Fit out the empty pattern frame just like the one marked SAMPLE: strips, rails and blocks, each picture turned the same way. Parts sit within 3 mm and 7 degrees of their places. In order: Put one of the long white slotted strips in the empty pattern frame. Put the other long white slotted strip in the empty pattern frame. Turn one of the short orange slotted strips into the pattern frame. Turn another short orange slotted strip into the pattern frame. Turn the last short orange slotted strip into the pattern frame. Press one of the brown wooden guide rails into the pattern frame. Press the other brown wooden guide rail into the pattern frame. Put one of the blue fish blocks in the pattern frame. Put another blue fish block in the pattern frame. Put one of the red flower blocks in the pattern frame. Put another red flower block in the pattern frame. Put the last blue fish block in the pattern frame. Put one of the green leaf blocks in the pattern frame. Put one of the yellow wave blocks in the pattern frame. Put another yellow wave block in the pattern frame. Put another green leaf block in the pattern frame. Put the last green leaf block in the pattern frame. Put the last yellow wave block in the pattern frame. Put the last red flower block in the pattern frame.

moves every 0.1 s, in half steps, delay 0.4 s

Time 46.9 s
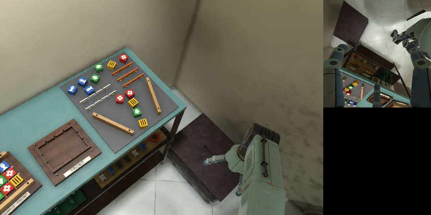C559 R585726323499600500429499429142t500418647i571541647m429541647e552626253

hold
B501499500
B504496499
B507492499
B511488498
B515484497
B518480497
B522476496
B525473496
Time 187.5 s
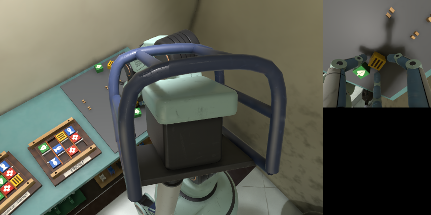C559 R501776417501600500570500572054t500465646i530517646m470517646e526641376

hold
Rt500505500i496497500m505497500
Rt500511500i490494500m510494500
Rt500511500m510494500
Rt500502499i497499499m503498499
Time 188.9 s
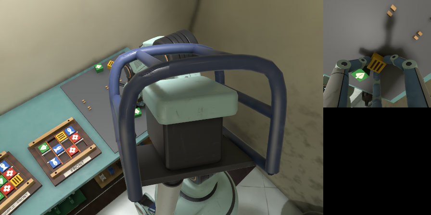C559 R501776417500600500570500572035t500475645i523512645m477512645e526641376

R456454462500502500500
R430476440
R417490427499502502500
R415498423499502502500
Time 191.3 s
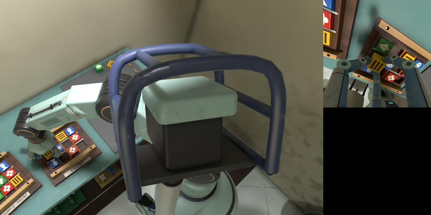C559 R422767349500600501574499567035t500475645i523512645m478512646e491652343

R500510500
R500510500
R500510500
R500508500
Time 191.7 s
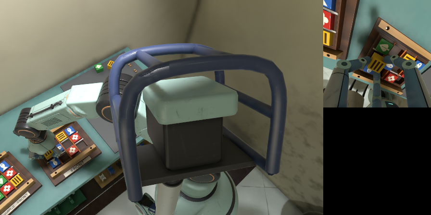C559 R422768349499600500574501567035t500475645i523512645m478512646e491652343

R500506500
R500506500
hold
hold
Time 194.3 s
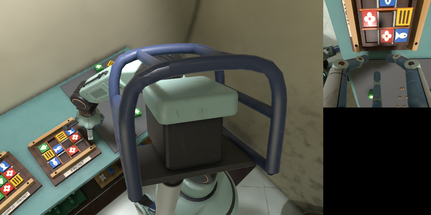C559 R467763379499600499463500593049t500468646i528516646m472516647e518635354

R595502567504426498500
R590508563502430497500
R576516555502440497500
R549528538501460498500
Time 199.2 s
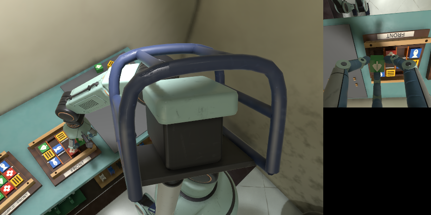C559 R447760357501600501401501485035t500474646i523513646m479512646e507638345

R495518496t500506498i493494496m505497498
Rt500505499i494494497m504498499
Rm503498499
hold
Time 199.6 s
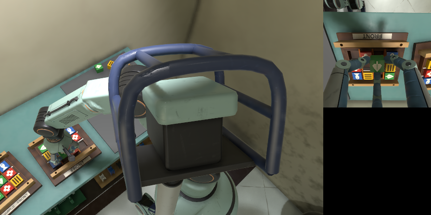C559 R436766348500600500402500480035t500474646i523513646m479512646e499644343

R502502501498500499500i494495498
R500508503498500496500
R499512502498500496500
R500512500
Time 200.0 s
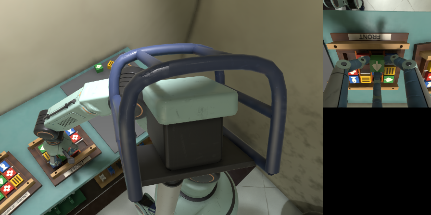C559 R436767348500600500402500480036t500473646i523512646m479512646e499645343

R500510500
R500510500
R500508500
R500506500
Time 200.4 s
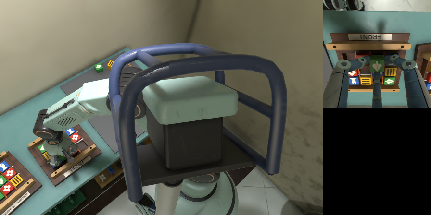C559 R436769348502600498402501480036t500473646i524513646m479512646e497646343

R500504500
hold
Rt500507497i492493496m505497498
Rt500508497i491493496m506496498
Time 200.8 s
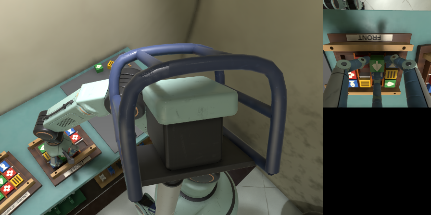C559 R436771348502600498402502480036t500473646i524513646m479512646e496647344

hold
Rt500507498i493494497m505497498
Rt500503499i497497499m502499499
R500500500t500499500i501500500m499500500
Rt500497500i502501500m497501500
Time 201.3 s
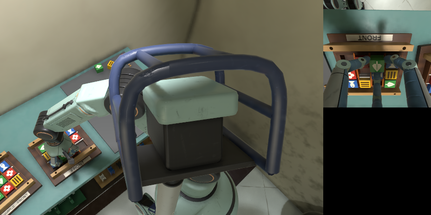C559 R436771348502600498402502480035t500474646i523512646m479512646e496647344

Rt500496500i503502500m496502500
Rm497502500
R500498500i502501500
R501482506500502500500i502501500
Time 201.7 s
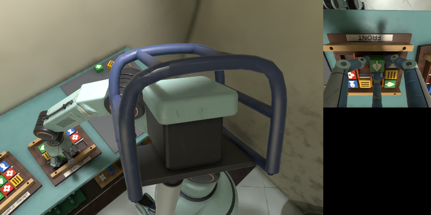C559 R436771348502600498402501480039t500471646i525513646m478512646e496647344

R502466517501504498500i501500500m497502500
R506464548501514498500i501501500m497502500
R513474582500524500500i500501501
R516486608500532500500t500499501m498501501
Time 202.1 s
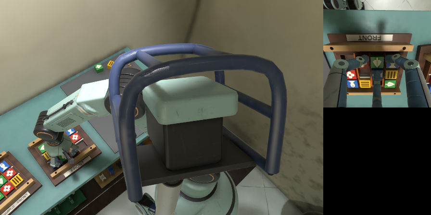C559 R436768349502600499402501481044t500469646i527515646m475514646e497646344

R518496619500536500500i500501501
R519500620503536500500
R520500619503536500500
R518500622503536500500
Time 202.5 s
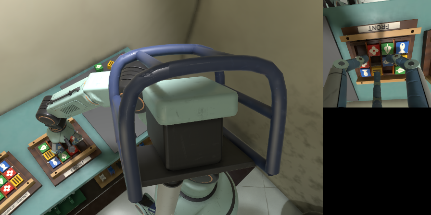C559 R439763367502600498400502500048t500468647i528516647m472516646e501644350

R518502622502536501500
R519500620502536501500
R519500617503536500500
R519500617503536500500
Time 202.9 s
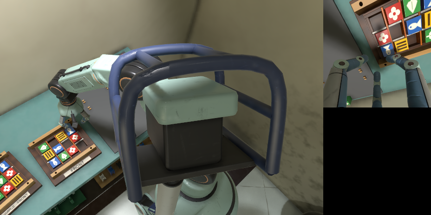C559 R444763394501600498404502527049t500468647i528516647m472516647e503647361

R519500620503536500500
R518500619502536501500
R518502622502538501500
R521502621503536500500
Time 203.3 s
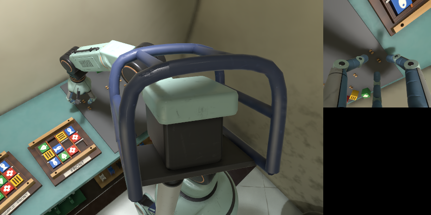C559 R448763416501600499413502550049t500468647i528516647m472516647e505653373

R519502620503536500500
R518506612502534501500
R517514601503530502500
R511524571503522500500
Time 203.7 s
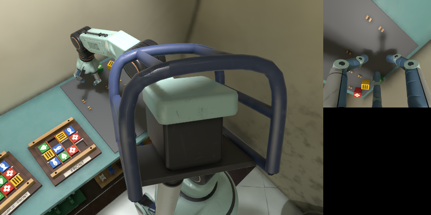C559 R452763443501600499430501572049t500468647i528516647m472516647e505664386

R505534539503512500500
R501528516502506501500
hold
R500502500
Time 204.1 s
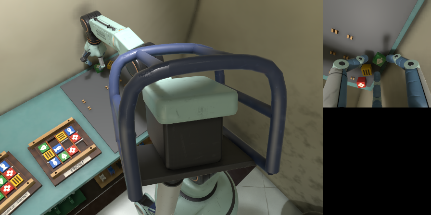C559 R456766464500600499448501585049t500468647i528516647m472516647e506681397

R500500500
Rt500497500i503501500m498502500
R498508499m497502500
R497520498
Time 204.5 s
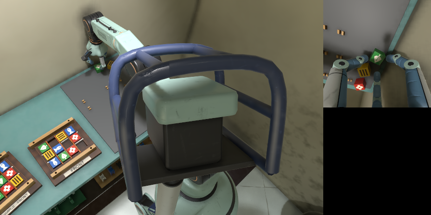C559 R457770466500600500450500587049t500468647i528516647m472516647e506684399

R497526498
R498526499
R501522498
R500516500
hold
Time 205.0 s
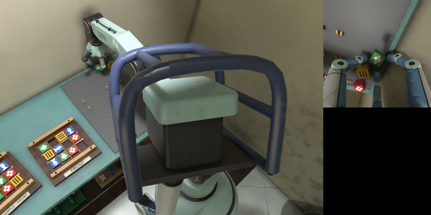C559 R456773466500600500450500587054t500465647i530517647m469518647e505686399

R500502500
hold
hold
Rt500505500i496498500m504498500
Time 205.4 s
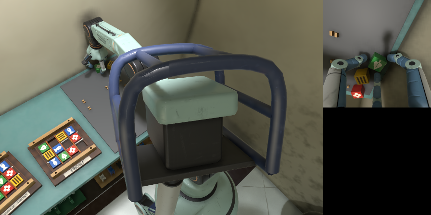C559 R456777466500600500450500587055t500465647i531517647m469518647e505687399

Rt500513500i489494500m511494500
Rm511494500
Rt500504498i494497498m505497498
Rt500505497i491495496m508495496
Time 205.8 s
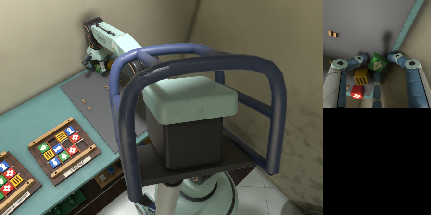C559 R456777465500600500450500587053t500466647i530517647m470518647e505687399

Rt500508496i488493494m511493494
Rm511494496
R500498500i489495496
R500494500m511495496
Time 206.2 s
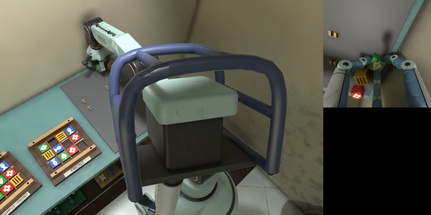C559 R456777466500600500450500587036t500475646i523513647m476513646e505687399

R500478500
R500456500
R499438494
R498430483500504500500
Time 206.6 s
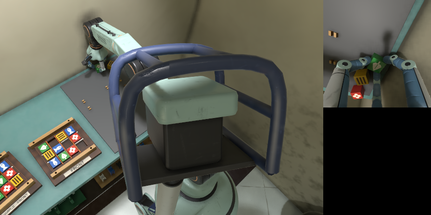C559 R456776466500600500450500587035t500476646i522512646m477513646e505687399

R491442453500518500500
R485466418500532500500
R483486394500540500500
R482494385498544499500
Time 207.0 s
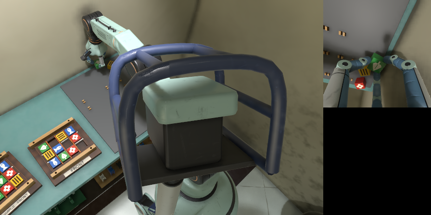C559 R455763463499600500453500588035t500476646i522512646m477513646e506679397

R481498383498544499500
R481500383499544502500
R480500381499546502500
R480498381497546500500
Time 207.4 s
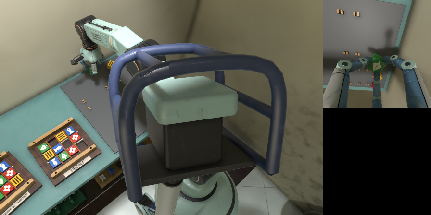C559 R451760440500600501482499598035t500476646i522512646m477513646e506662385

R480500381497544500500
R480500381497544500500
R480500381498546499500
R481498383498546499500
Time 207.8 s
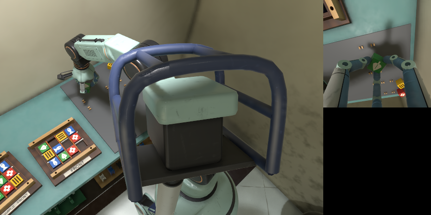C559 R447760417500600501512499599035t500476646i522512646m477513646e506651372

R481500380499546502500t500507498m511496496
R480500381499544502500
R482506391497542500500
R483516399497540500500
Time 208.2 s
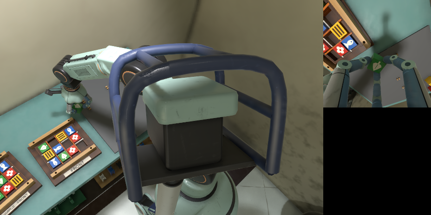C559 R442760391500600501544499590035t500476646i522512646m477513646e505646360

R488530430497528500500
R493540462500514500500
R497528488
R500512497
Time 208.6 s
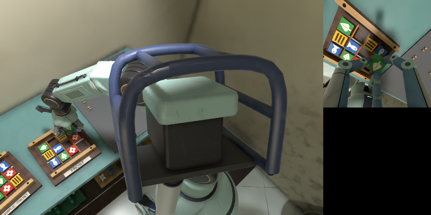C559 R438762365500600500572500569035t500476646i522512646m477513646e503643350

hold
hold
R497504500498500499500
R494508501
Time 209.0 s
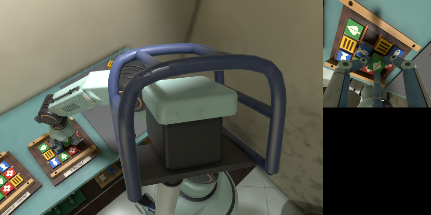C559 R437767362500600501574499567035t500476646i522512646m477513646e499646349

R496510499
R500510500
R502510501
R500508500
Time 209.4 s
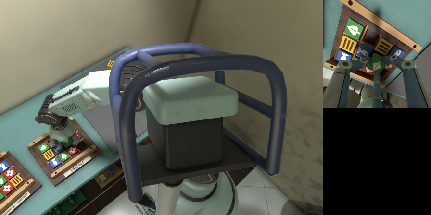C559 R437768362501600500574499567035t500476646i522512646m477513646e498647349

R500508500
R500506500
hold
hold
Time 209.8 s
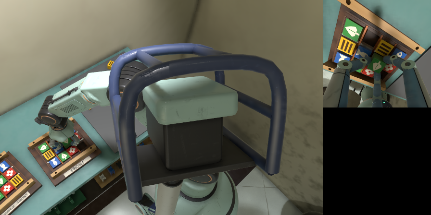C559 R436770362501600500574499567035t500476646i522512646m477513646e497648350

Rt500503499i494497498m506497498
R500500500t500499500i499500500m500500501
Rt500498500i502501500m498501500
Rt500496500i503502500m497502500
R500500500t500494500i504503500m495503500
R500494500i505504500m495504500
R501480506500498500500m496503500
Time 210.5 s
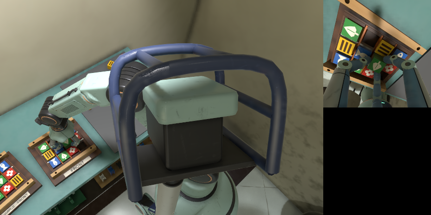C559 R437771362501600500574499567037t500475646i523513647m476513646e497648350

R504466518501492498500i501501500m499500500
R515468549501480498500t500499500m501499500
R525478579500468500500
R531488601500460500500
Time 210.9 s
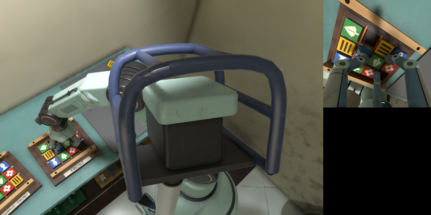C559 R437770362501600500574499567048t500469646i528516646m471517646e498647350

R534496611500456500500
R535500612500456500500
R534500614501454498500
R535500612501454498500
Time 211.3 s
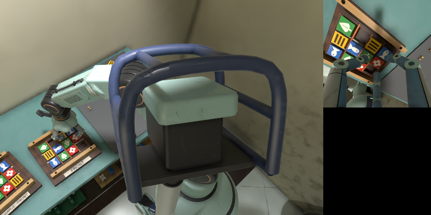C559 R442764378501600500558499582049t500468646i528516646m472516646e503645355

R533500608501454498500
R532500613503454500500
R534502611502456501500
R534500611500456500500
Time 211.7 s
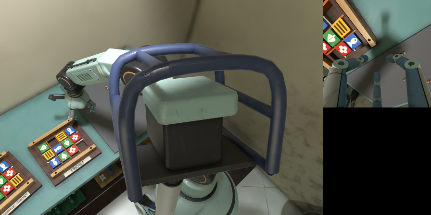C559 R448763399501600500531500595049t500468646i528516646m472516646e506647366

R535500609501454498500
R535500609503454500500
R533500608503456500500
R532500610500456500500
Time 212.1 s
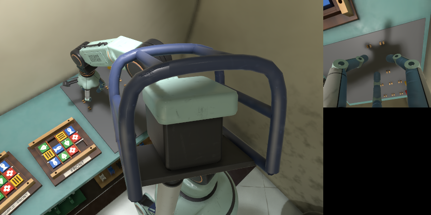C559 R456764424500600500497500600049t500468646i528516646m472516646e509653377

R534502611500456500500
R532510600503458500500
R527518586503464500500
R518528559500476500500
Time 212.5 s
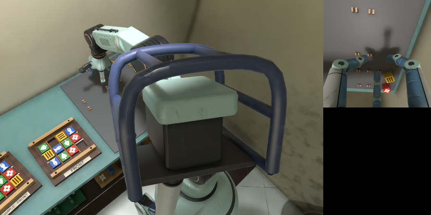C559 R464763448500600500463500593049t500468646i528516646m472516646e512662389

R509534532500488500500
R503522512
R500508503503498500500
hold
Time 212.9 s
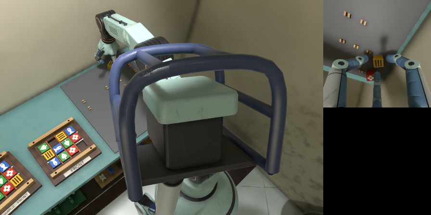C559 R471767469500600499437501578049t500468646i528516646m472516646e514675400

hold
R498510499t500497500i503501500m497502500
R498522499
R498526499i502501500
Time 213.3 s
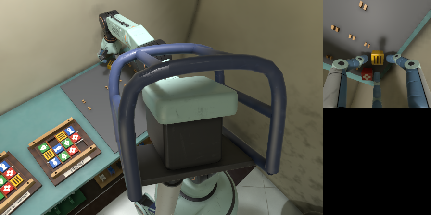C559 R472770471500600500435500576049t500468646i528516646m472516646e513678401

R501526498i501501500
R501520498
R500514500
hold
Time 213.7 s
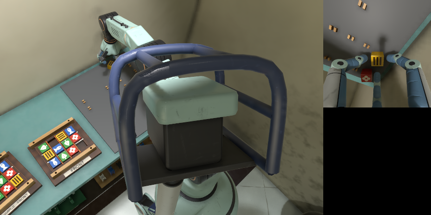C559 R471773471500600500435500576054t500465646i530517646m470518646e513679401

R500502500
hold
hold
Rt500511500i490494500m510494500
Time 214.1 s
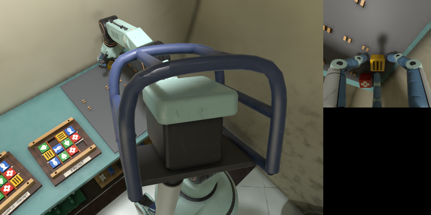C559 R471777470500600500435500576055t500465646i531518647m469518646e513681402

hold
Rt500510500i490495500m510494500
Rt500502499i497498499m503498499
Rt500504497i493495496m505497497
hold
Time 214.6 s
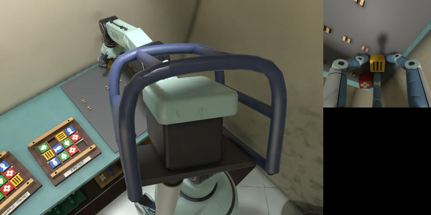C559 R471777470500600500435500576038t500474647i524514647m477513647e513681402

R500498500t500505498
R500496500i495496498m504499499
R500484500i494495497m505498498
R500466500t500506498i492494497m506497498
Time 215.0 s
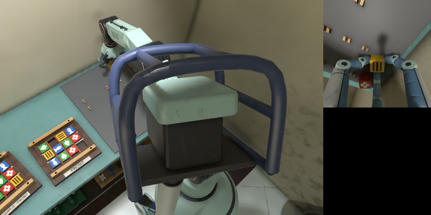C559 R471777470500600500435500576036t500474646i523514646m478512645e513681402

R500446497t500507498i491493496m507496497
R500432493500498500500
R496438469500492500500
R488456436500482500500
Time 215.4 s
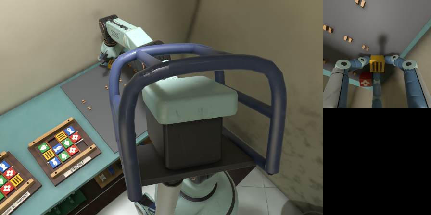C559 R471772470500600500435500576036t500474646i523513646m478512645e513679401

R483476407498474499500t500504499i495495498m503499499
R479490391498470499500t500505499m504499499
R479498389498468499500t500506498i493494497m505498498
R480500387497468500500t500507498i492493497m506497498
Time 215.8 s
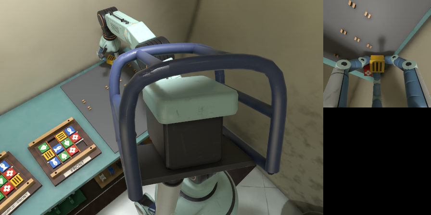C559 R470761463500600501430499572036t500474646i523513646m478512645e514667395

R480500387497468500500t500508497i491493496
R480498387500468500500m506496498
R480498387500468500500
R480500387498468499500
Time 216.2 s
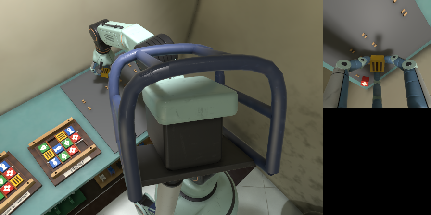C559 R466760439500600500415500553036t500474646i523513646m479512645e513653382

R481500390498468499500
R480500387497468500500
R482500388497470500500
R480500387498468499500
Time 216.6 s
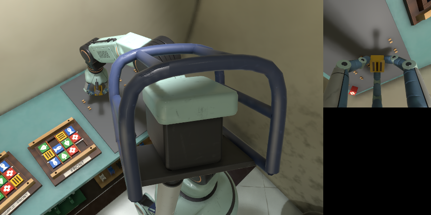C559 R461760414500600501405500531036t500474646i523513646m479512645e513644369

R479498386498468499500
R480500387499468502500
R483506394499470502500
R483514404498474499500
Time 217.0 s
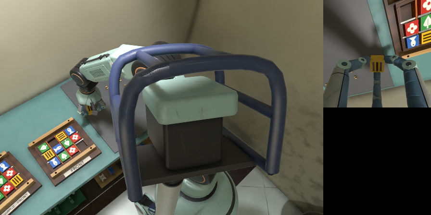C559 R456760386500600501400500504035t500474646i523513646m479512645e513639358

R487524428498480499500
R492536461497488500500
R498534486t500506498i493493497m504497499
Rt500505498i494494497m502498499
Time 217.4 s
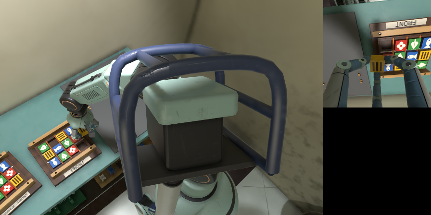C559 R452761366500600501401500485035t500474646i523513646m479512645e511637349

R501504498i495494498
R500500500
Rm502499499
R500502500
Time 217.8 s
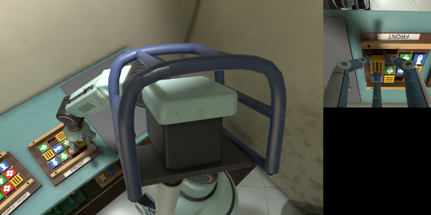C559 R451767361500600500402500479036t500474646i523513646m478512646e507640349

R500506500500500497500
R500510500501500496500
R499510502
R498510499
